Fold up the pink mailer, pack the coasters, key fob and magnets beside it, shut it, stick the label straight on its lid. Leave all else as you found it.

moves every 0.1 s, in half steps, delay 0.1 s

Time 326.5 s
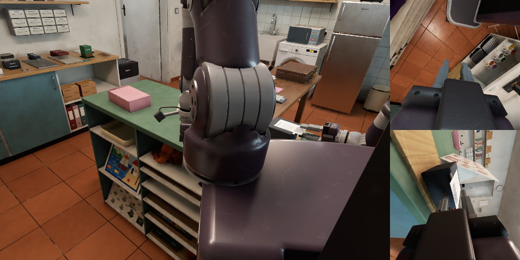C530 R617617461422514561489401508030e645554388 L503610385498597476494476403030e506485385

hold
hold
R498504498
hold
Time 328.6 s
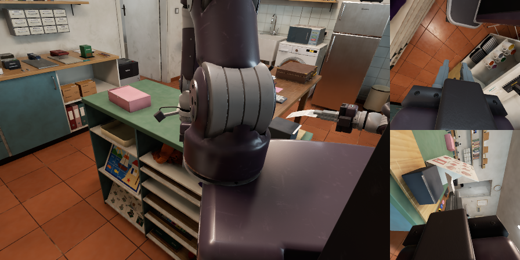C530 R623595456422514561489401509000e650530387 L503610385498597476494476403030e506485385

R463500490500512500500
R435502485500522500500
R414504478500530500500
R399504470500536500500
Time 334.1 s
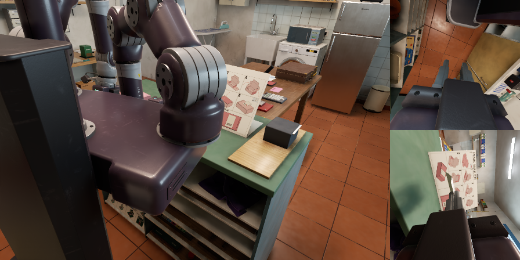C530 R480596466539514591505401513000e459520410 L419610450490597478461476411030e422485449

B515572471
B514571471
B514571471
B514569472
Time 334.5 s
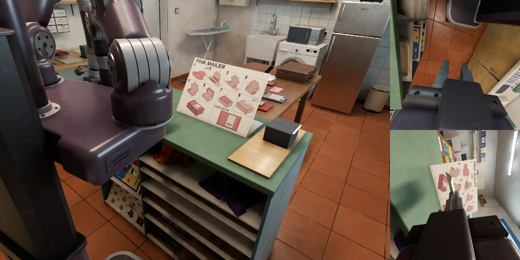C530 R465596481547514587506401513000e438520427 L402610471488597479454476415030e405485469

B514568472
B514567473
B513565474
B513564474
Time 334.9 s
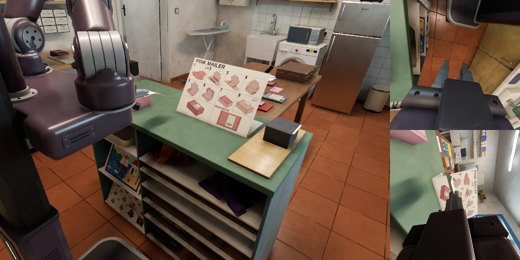C530 R450596497554514583507401512000e420520446 L387610492487597480447476419030e390485490

B512562475
B512561475
B511557476
B511555478
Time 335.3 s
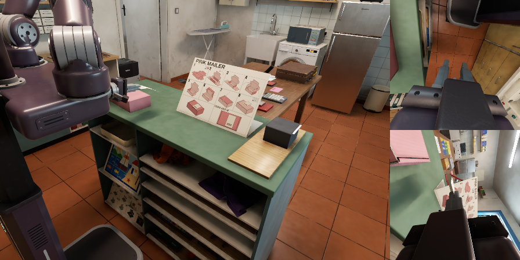C530 R439596513560514578508401511000e404520464 L375610513485597481441476423030e378485511

B510552479
B510550480
B509547481
B509544482
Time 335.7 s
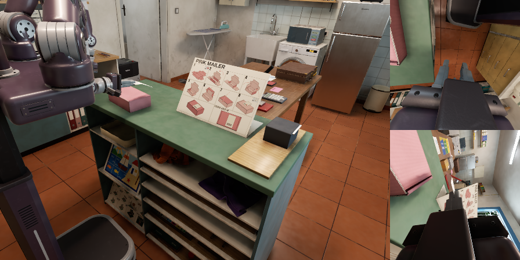C530 R430596527565514574509401511000e392520480 L366610531484597482436476427030e369485528

B508540483
B507536485
B506533487
B505530488
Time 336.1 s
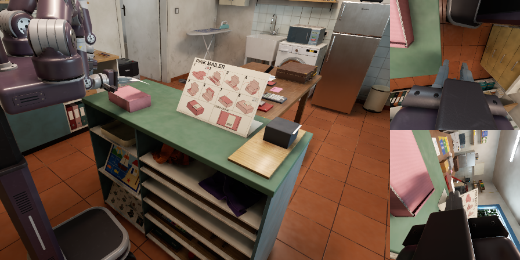C530 R424597538569514571510401510000e384520493 L360610545483597483432476430030e363485542

B505526490
B504522491
B503517493
B502513494
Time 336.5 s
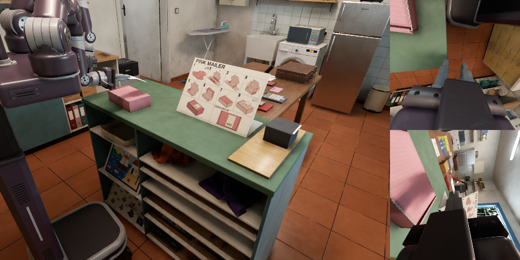C530 R420596545571514569510401510000e378520502 L357610554483597483430476433030e359485552

B502510496
hold
B500502500
hold
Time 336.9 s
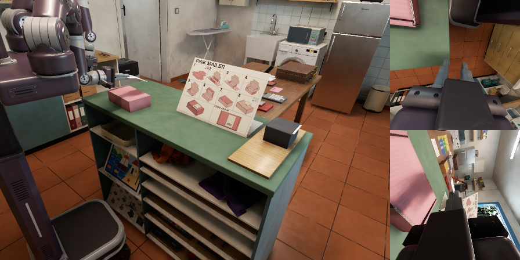C530 R419596548572514568510401510000e376520505 L356610558482597484429476434030e358485555

hold
hold
hold
R494504497 L512498497
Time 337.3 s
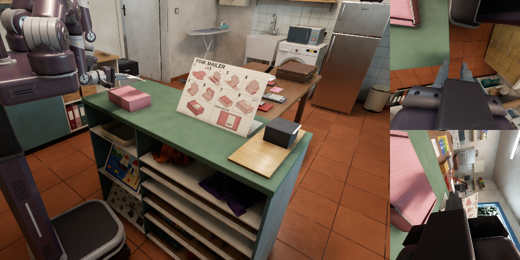C530 R418596548572514568510401510000e376520505 L355610558482597484429476433030e358485555

R489510495500498500500 L530496497502500498497
R483518492500496500500 L555494496505498494500
R479524492500494500500 L569494496505498494500
R487518494 L549496495502498496500
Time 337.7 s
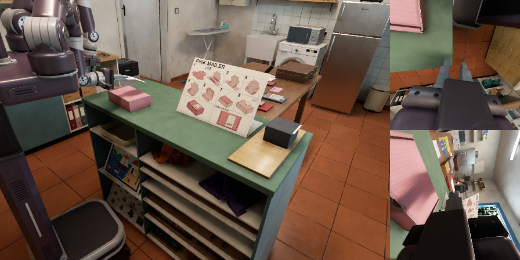C530 R416599548571514569510401510000e374523505 L362609558484598485429478433027e361485553

R494506497e493508511 Le506504497
R498502498e494504515 L504500496500500498495
R494516497e492518513 L536496498505500494500
R491532495502498500500e491536505 L577494497507498493495e516498486
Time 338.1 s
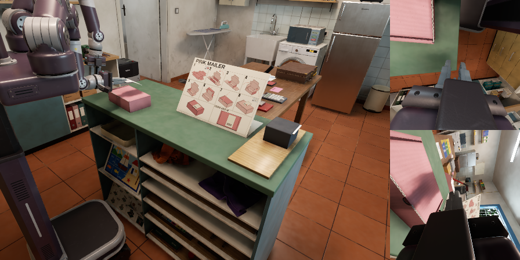C530 R414602547570514570510401510000e372525507 L368609557485598486429480432022e365485551

R495542493 L599492495507498493500e541506472
R499542494 L603492494507498493496
R500538496 L603492496507496493500
R498532498 L601494495507496491496
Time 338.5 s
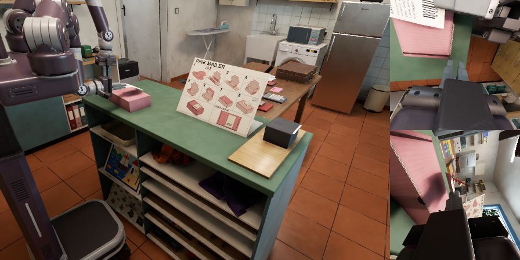C530 R413610547570513571510401510000e371534507 L387608557490599491430487430013e373486545

R498522498 L599492495507498491500
R498518496 L599492495507498491500
R498514496 L595492497507496491500
R500512498 L587494496507498493492
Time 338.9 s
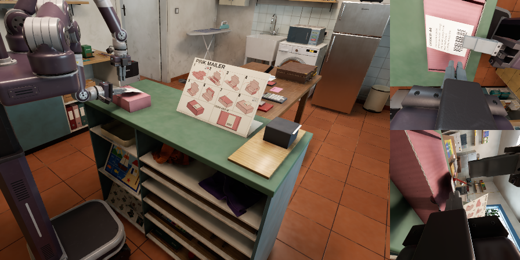C530 R413616547569513571509401510000e371540507 L408607557495600496430494428008e381489540

R500508498 L567494498505498493500
R500506498 L545496497
L523496497
hold
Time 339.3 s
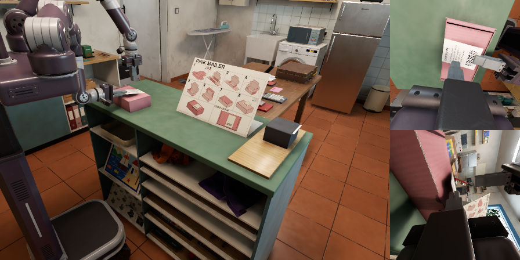C530 R413618547569514571510401510000e371542507 L422606557499600500432499427000e386493537

L500498498502500498500
hold
hold
hold
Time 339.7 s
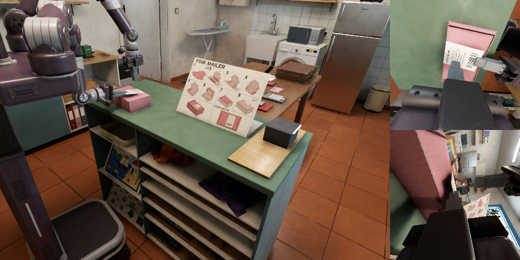C530 R413618547569514571510401510000e371542507 L424606557500600500432500427000e386493537

hold
R498498496500498500500 L502516502
R497498492 L506536505
R497498490500498500500 L507558507
R497498492500496500500 L509568509
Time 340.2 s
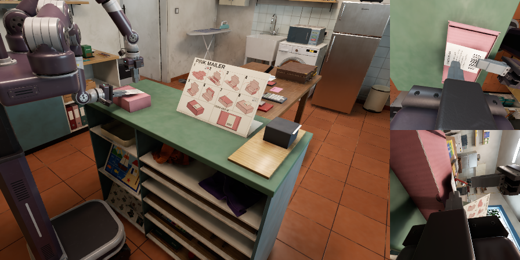C530 R413618546569514571510401510000e371542507 L424610557500600500432500427000e387497538

R497498494 L507558507
Re497502508 L502540502e508524503
R498498496 L500524498
L500514498
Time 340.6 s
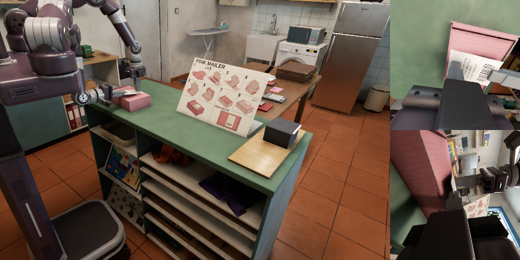C530 R412618546567514573510401510000e371542507 L426623559500600500432500427000e391507541

L500510498
L500510498500498500500
hold
hold
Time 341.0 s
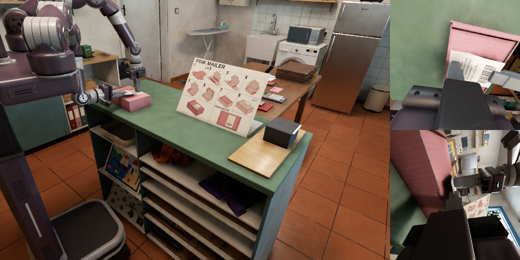C530 R412618546567514573510401510000e371542508 L425623559500600500432500427000e391508541

L500502498
L498492496
L489484487
L480482478
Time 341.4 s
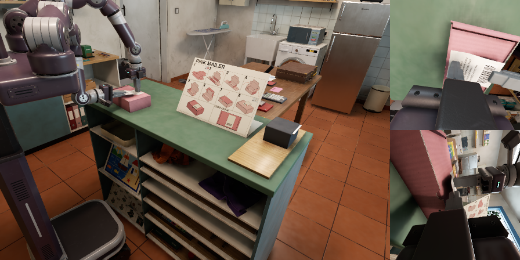C530 R412618546567514573510401510000e371542508 L425623559500600500432500427000e391507541

L481494476
L484508482
L493516491
L498514496
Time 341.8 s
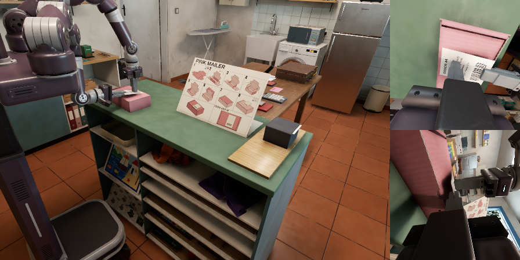C530 R412618545567514573509401510000e370542508 L422622555500600500432500426000e390504539

R500494500 L500510498
R500490498500500500510 L500510498
R500488498500500498509
R500490498500500498505
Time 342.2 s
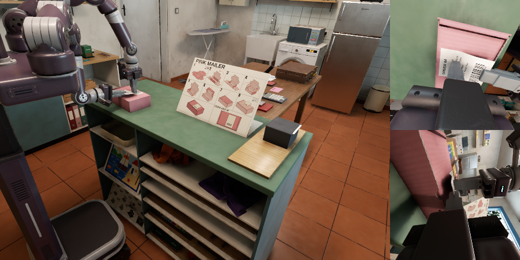C530 R412618545567515572510401510010e371541508 L422623555500600500432500427000e391505539

hold
hold
hold
R500498496
R508498487
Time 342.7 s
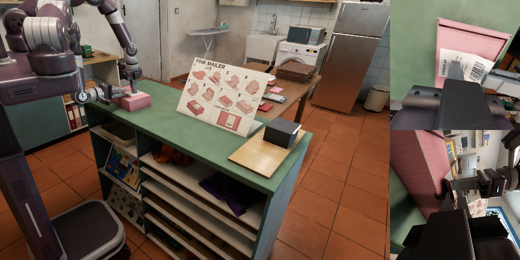C530 R412616545567514572509401511015e371541508 L422624555500600500432500427000e391505539

R517498476
R526498463
R534498451 L500504498
R538496448 L500498498
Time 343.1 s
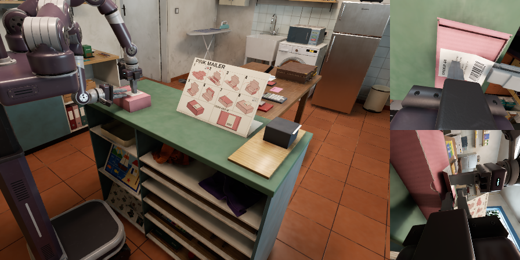C530 R415616541567514573509401511015e373541508 L422624555500600500432500427000e391505539

R540494450502500500506 L498492496
R539490456 L491484487
R537486458500500500508 L482480478
R537484458 L480492478
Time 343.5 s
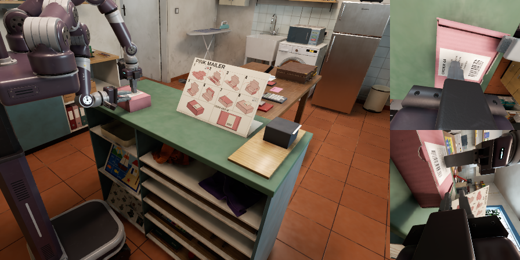C530 R424615531567514573510401510021e381542508 L421622554500600500432500426000e390504539

R539484460500502498506 L482510482
R541486462 L491518489
R541486462500500500506e569504498 L496518496
R532488469e563506499 L500510498
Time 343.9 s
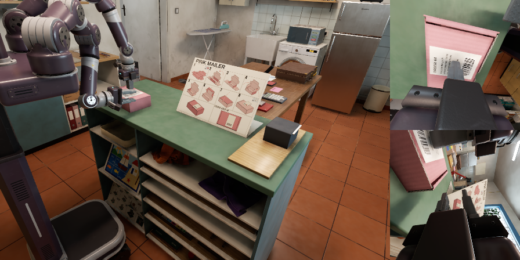C530 R432612522567514572509401511034e393542507 L418623551500600500432500427000e390503537

R521492478e543506495
R512496487
hold
hold
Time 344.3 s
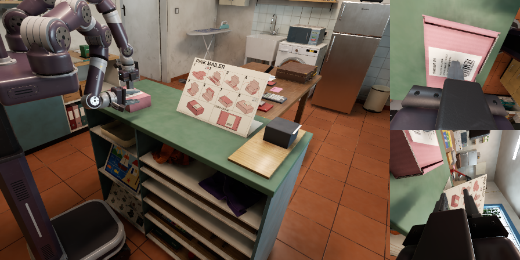C530 R437611518567514573509401511040e403542507 L418624551500600500432500427000e390503537

R500498500
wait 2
L500498498
L498490498
L491482489
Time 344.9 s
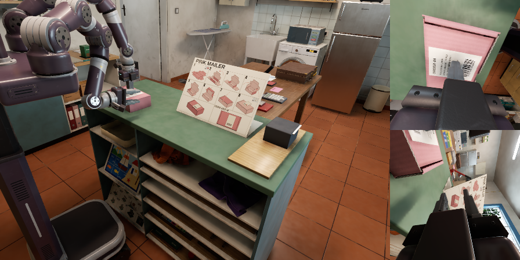C530 R438611518567514573509401511040e403543506 L418624551500600500432500426000e390503537

L482480480
L478492477
L482508482
L491518489
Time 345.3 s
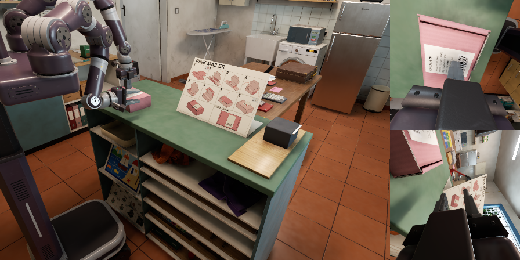C530 R438610518567514573509401511040e403542506 L415621548500600500432500427000e389499535

L496518496
hold
L498500498
L494488495
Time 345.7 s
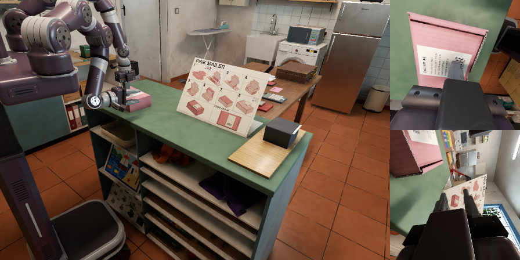C530 R438611518567514573509401511040e403542506 L414624546500600500432500427000e390501535

L491478491
L484482482
L479496475
L484508482
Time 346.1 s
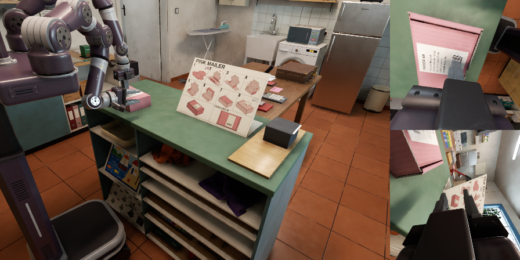C530 R438611518567514573509401511040e403543506 L412621545500600500432500426000e389498534

L491518491
L498520496
L500514498
L500508498
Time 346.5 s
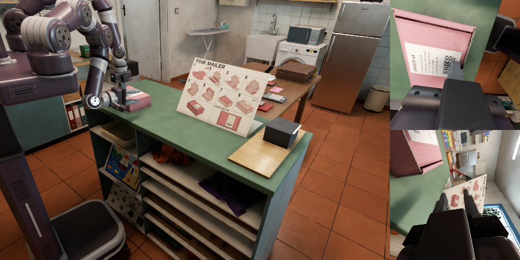C530 R438611518567514573509401511040e403542506 L410624542500600500432500426000e390500533

hold
hold
R502496496 L500500498
R507490493502500500508 L498490500
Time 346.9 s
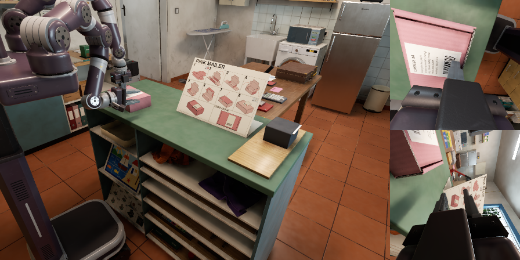C530 R437611518567514573509401511040e403543507 L410624542500600500432500426000e390500534

R512482487e520484486 L496468502e494492499
R512476483500500500508 L493444507500500500522
R512472479 L486426515
R516472480500500500509 L481416522500500500540
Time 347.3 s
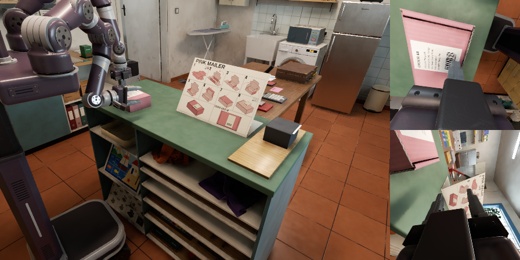C530 R440607516567514573510401510056e407540504 L410618543500600500432500427009e387495533

R518474482 L479414528500500500529
R516476484500500500505 L480418530500500502521
R512480487 L483438522
R507486491e506478466 L488458515e482484500
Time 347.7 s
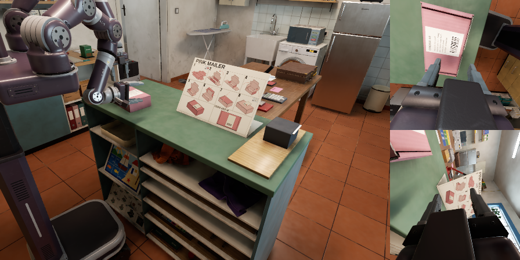C530 R444602512567515573510401511070e416535500 L406601549500600500432500426071e377481533

L493478507
hold
hold
hold
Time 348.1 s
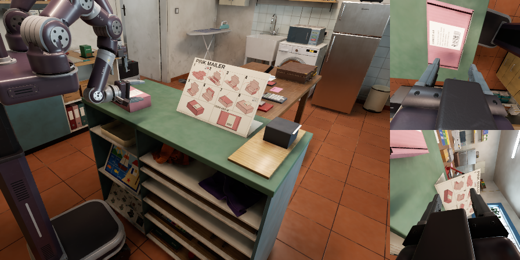C530 R445600511567514573510401511070e417532496 L404595551500600500432500426070e373478533

hold
hold
hold
hold
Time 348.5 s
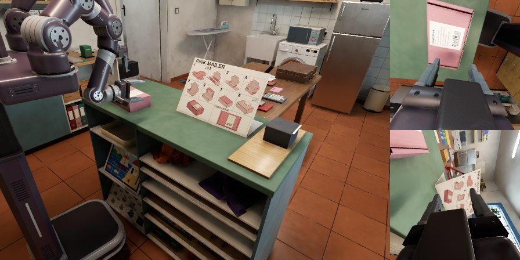C530 R445601511567514573510401511070e417532496 L405595551499600500432500427070e373478533

hold
hold
hold
hold
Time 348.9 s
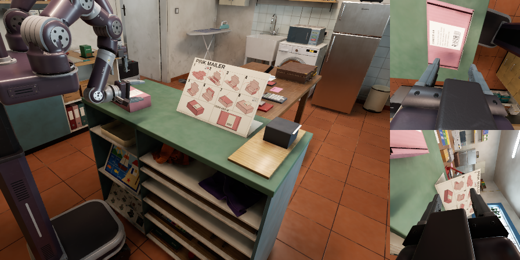C530 R445601511567514573510401511070e417532496 L405595551499600500432500427070e373478533

hold
hold
hold
hold
